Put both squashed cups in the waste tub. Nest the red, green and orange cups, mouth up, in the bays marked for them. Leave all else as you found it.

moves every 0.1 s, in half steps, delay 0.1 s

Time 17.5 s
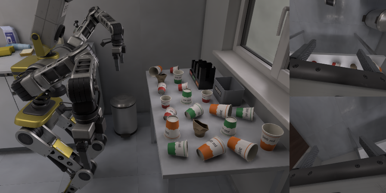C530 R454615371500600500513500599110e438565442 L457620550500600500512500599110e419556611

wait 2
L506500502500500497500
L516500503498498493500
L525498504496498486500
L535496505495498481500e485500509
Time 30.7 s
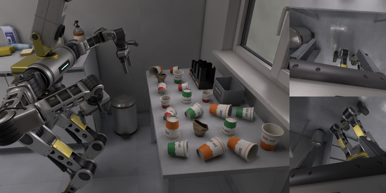C530 R439633442485591539426516435110e391592376 L468629560517598498487500401110e424592622

R523502465471506482500e500494500
R522498466474506484500e503498500
R522496469477506484500
R521496473480506484500
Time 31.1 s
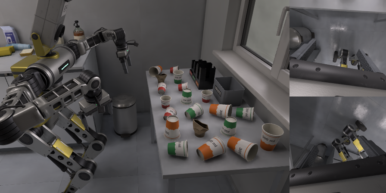C530 R444633434500598518425512435110e392592376 L468629560517598498487500401110e424592622

R520494475481506485500
R516492477483506486500
R515492478486506489500
R514490483488504490500
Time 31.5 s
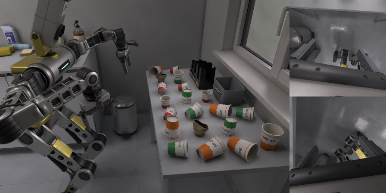C530 R448632429510599506423511437110e392591377 L468630560517599498487500401110e424592622

R511492486489504491500
R509494489492504491500
R506496492495502493500
R505496494497502497500
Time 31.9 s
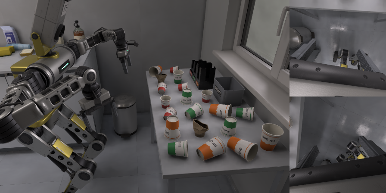C530 R450630426517599499422512438110e392590377 L468630560517599498487500401110e424592622

hold
R501498498498500499500
hold
R500500500
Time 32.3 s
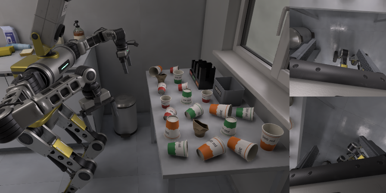C530 R451629426517598498422512439110e392590377 L468630560517599498487500401110e424592622

hold
R500500500 L500498500
R500490500 L500490500
R500474500e502480501 L500474500e501480498
R500458500e502464501 L500458500e501466498
R500454500e502460501 L500454500e501460498
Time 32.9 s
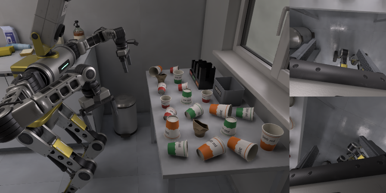C530 R451627426517598498422512438110e392589377 L468627560517599498487500401110e424590622

R500466500e502468501 L500466500e503468500
R500466500e500464500 L500466500e500464500
R500464500e500462500 L500464500e500462500
R500462500e500462500 L500462500e500462500
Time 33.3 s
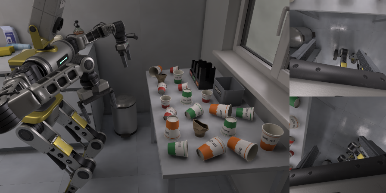C530 R451618426517598498422512438110e392580377 L468618560517599498487500401110e424582622

R500464500e500462500 L500464500e500462500
R500470500e498462499 L500468500e499462502
R500482500e498472499 L500482500e497472500
hold
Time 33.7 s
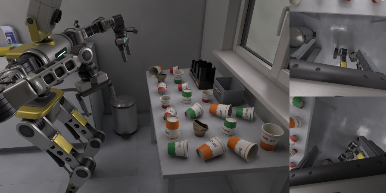C530 R451610426517598498422512438110e392572377 L468610560517599498487500401110e424574622

hold
hold
hold
hold
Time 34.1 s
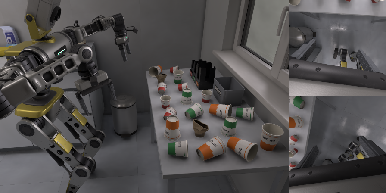C530 R451610426517598498422512438110e392571377 L468610560517599498487500401110e424573622

B503500502
B511500508
B521500516
B532501524
R502502501 L502502501 B541501531
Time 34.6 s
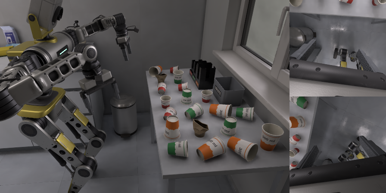C530 R459610428518598498424512436110e405571377 L472610562517598498490500400110e427573624

B549502537
B555502543
R502500501 B561503547
L500500500500498500500 B565503550
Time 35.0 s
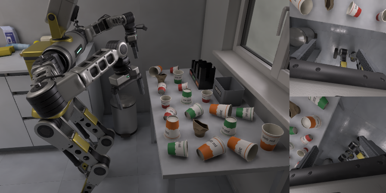C530 R484610436518598500431512429110e433571380 L484610571517598500500500400110e432573627

B568503552
R502500501 B569503553
L499500502 B569503552
B567503551
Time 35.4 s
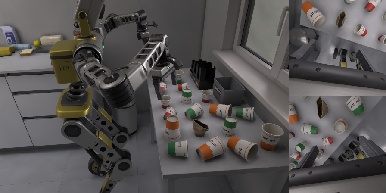C530 R527610456517598503444512418110e492571394 L503610589517598503518500402110e444573636

B563503549
L500500500 B558503545
B552502540
B545502535
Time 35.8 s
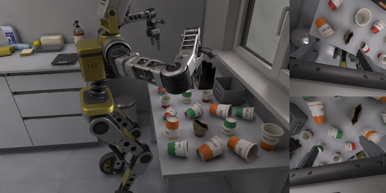C530 R559610478516598505456512411110e532571410 L517610606517598505532500405110e450573644

B537501528
R498498499 B528501521
B518500513
R498498496 L500498497 B507500506
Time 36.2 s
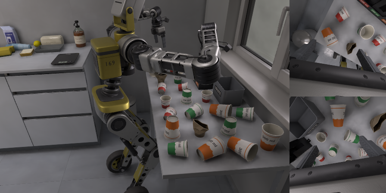C530 R574610491516599506463512408110e548571419 L523610616516598507539500408110e453573648

hold
L498498499
R499500502
hold
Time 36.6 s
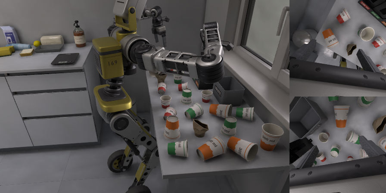C530 R576610493516598507464512408110e550571421 L523610617516598507540500408110e454573649

L500500500500502500500
L500500500
hold
hold
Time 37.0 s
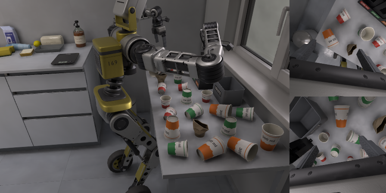C530 R576610493516598507464512408110e550571421 L523610617516598507539500408110e454573649

hold
R508502491497494500500 L505506494499498502495
R517506475497488500472 L514516486496496502460
R536514452494478501500 L528532471493492502460
R549520432489468501462 L539544457489486504460
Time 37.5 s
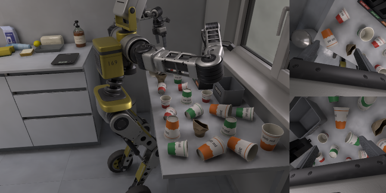C530 R579611489515599506470511405083e548572418 L525612615515599505541499409068e458573649

R561524418486460502500 L546552449486484504461
R564526413488456503478 L547558448486484504481
R564526410488454503500 L547560448486484504500
R564528410488454503485 L546562449488484506500
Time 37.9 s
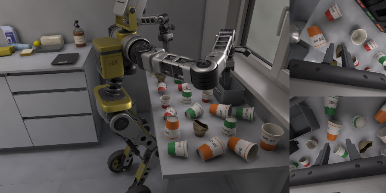C530 R590615474513599502495503400035e544574414 L534622606512599498550493414020e468576647

R564530410488454503500 L542562454489486504500
R567530410488454503500 L537560460490488502500
R567534410486456504500 L524546473493492502500
R566538412488456506500 L513530487
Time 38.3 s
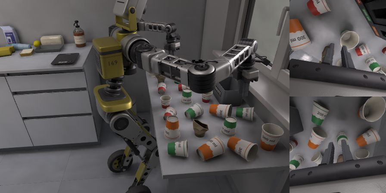C530 R606622453510599496532493405020e542576413 L543637595508599490560487421020e481584643

R561542418491458505500e517498514 L505514494e503506500
R554542426491462505500 L501504498500500500500e503492500
R538536449493472502500 Le499494502
R523532472496484502500
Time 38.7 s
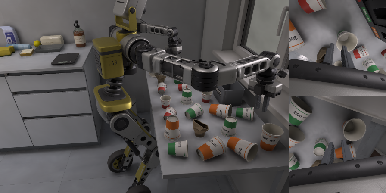C530 R617630437507599492555490417020e545576416 L544640594508599490560487421020e482584643

R510518490
hold
hold
hold
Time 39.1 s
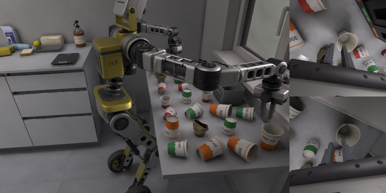C530 R620635433506599491561489421020e547577417 L544639594508599490560487421020e482584643

R497510500500500497500 L500512497
R494522501 L500524497
R494534498 L501534496
R498536499 L503536497
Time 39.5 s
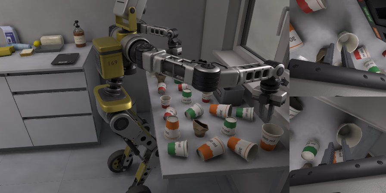C530 R619638433508599491561488422020e546578416 L544643594508599490561487421020e482585643

R501536498 L504536495
R501532498 L504532495
R501524496 L501526496
R501516498 L501516498
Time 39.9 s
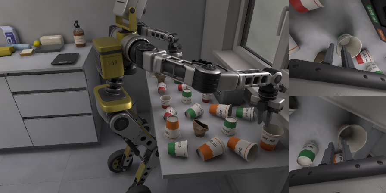C530 R619645433508599491561488421020e547579417 L545650593508599490560487421020e483588642

R500508500 L500508500
R500504500
hold
hold
R500500500500500500480 L500500500499500502480
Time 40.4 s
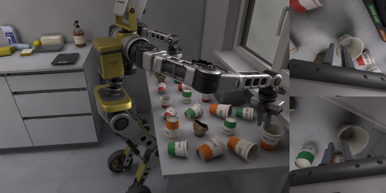C530 R619647433508599491561488421020e547580417 L545652593508599490560487421020e483589641

hold
hold
L500502500
hold
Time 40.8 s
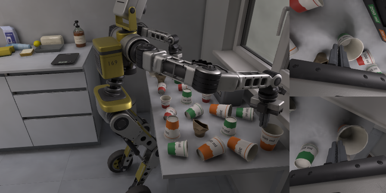C530 R619647433508599491561488421004e547580417 L545652593508599489561487422004e483589641

hold
R500488500 L500494500
R499472502 L499482502
R489440517500496500500 L497458507503504497500
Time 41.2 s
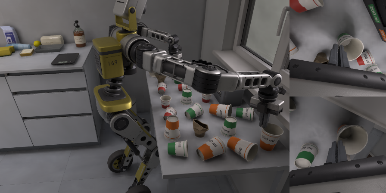C530 R619646433508599491561488421004e547580417 L545651593507599489561487421004e483589641

R474414536500492500500 L493440518504510495500
R455406566500484500500 L484430539508522491500
R439416589500478503500 L478432559513534487500
R431428609500474503500 L472436570517540485500
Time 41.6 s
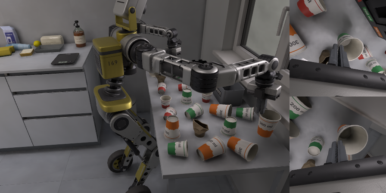C530 R612628443509599491567488427004e543576414 L543638599512599493550488414004e476582645

R430438616500472503500 L471442571520542485500e427468521
R432446623500470503500 L471448574520542485500
R436452628500470503500e537478534 L471452574521542486500
R441456635500470503500 L471454574523542488500
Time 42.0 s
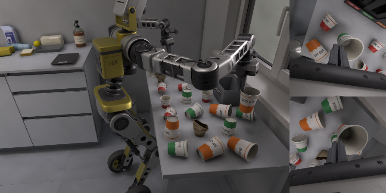C530 R598615467510599493581488443003e548573418 L536626614522598501521497402004e459577649

R447460637502468501500 L472454573524542489500
R454464640502468501500 L472456573523540490500
R461468641502470501500 L472456573525540492500
R469470644502470501500e555466608 L472460570525538492500
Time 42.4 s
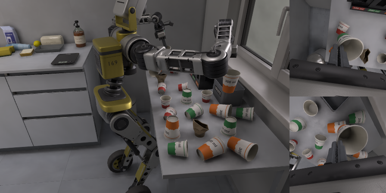C530 R588607493510599495591489460003e557569430 L531617628531595509494511401004e448576649

R476474645502470501500 L476464562523534493500
R485476647500470500500 L481474546518524497500
R489482648501470498500 L489486530511516499500
R496486648501470498500 L496494515506508499500
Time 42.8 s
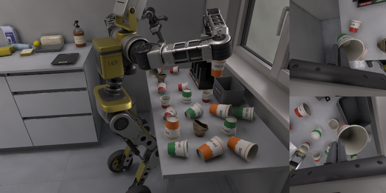C530 R582601524510599497598490481003e568562455 L526610641538591516472527408004e436576647

R500492646501472498500
R505502640501474498500
R508512627501476498500
R508520589501482498500
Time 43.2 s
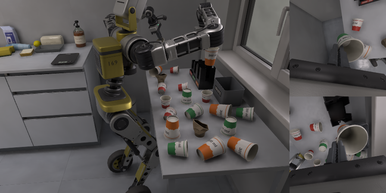C530 R582600558511599500599489504003e566560492 L525609643539591517469530410004e435576647

R505524548503490497500
R505518517 L500500497
hold
R503500500500500500500
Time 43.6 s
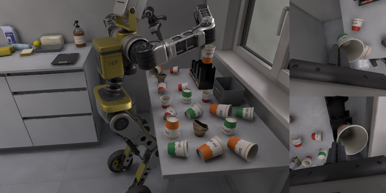C530 R583604568512599501599488510003e565562497 L525609642539591517469530410004e435576647

hold
R500500500
R500502500
R498514499
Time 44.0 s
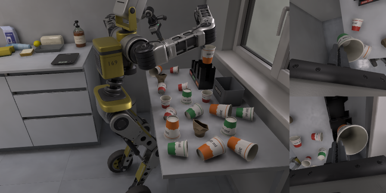C530 R583603568512599501599488510003e565562497 L525609642539591517469530410004e435576647

R497530495500498497500
R497542495
R497548495
R498554496500498500500
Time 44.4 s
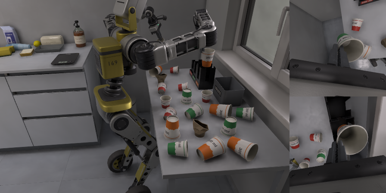C530 R582612567513599501598487511003e566566495 L525609642539591517469530410004e435576647

R498556496
R498558499
R498558499
R500554500
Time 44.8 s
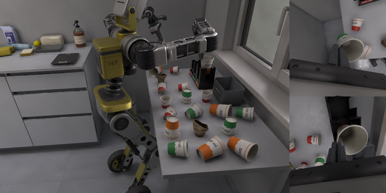C530 R582624567513599501598487512003e568572494 L525609642539591517469530410004e435576647

R500550500
R500544500
R500536500501500498500
R500526500
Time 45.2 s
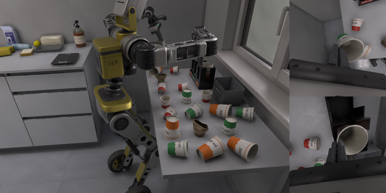C530 R582633567513599501598487512003e568576494 L525609642539591517469530410004e435576647

R500514500
R500506500
R500504500500500500510
hold
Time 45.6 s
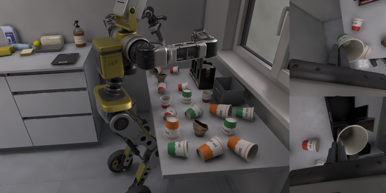C530 R582636567514599502598486512004e568578494 L525609642539591517469530410004e435576647

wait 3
R500500500
hold
hold
R500492500 L508500493496492499500
R500480497 L519498482491484498500
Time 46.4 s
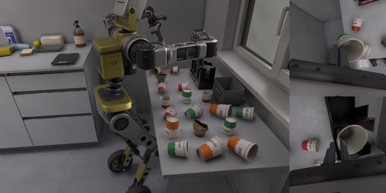C530 R582636567514599502598486512013e568578494 L525609642539591517470530409004e435576647

R499460492500504503500 L538498466484468500500
R496448479499510507507 L552498452477454500500
R492462443499524517500 L562498442473444499500e593484505
R484488408497538526500e516496423 L564496436473438499500
